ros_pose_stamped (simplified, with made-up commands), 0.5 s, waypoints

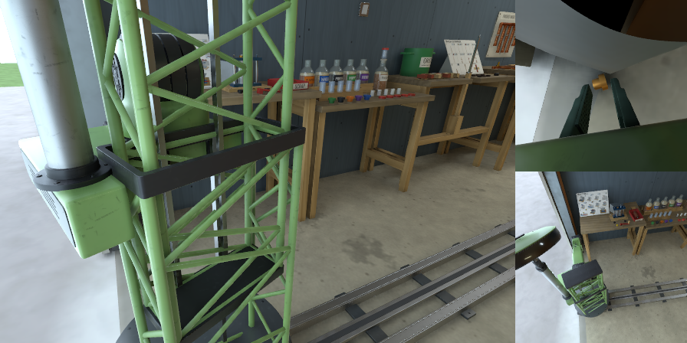R 893 -151 17, 41 1 -91, 23 -97 9, 32. Base. Camera -477 271 1018, 65 -65 -40, -70 -71 1
pose: {position: {x: 0.8926, y: -0.1511, z: 0.0175}, orientation: {x: 0.970, y: 0.125, z: 0.208, w: 0.021}}
gripper: {position: 0.0322}
base: {forward: 0.0000, left: 0.0000, turn_left: 0.000}

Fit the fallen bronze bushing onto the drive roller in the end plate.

pose: {position: {x: 0.8925, y: -0.1511, z: 0.0171}, orientation: {x: 0.970, y: 0.125, z: 0.208, w: 0.021}}
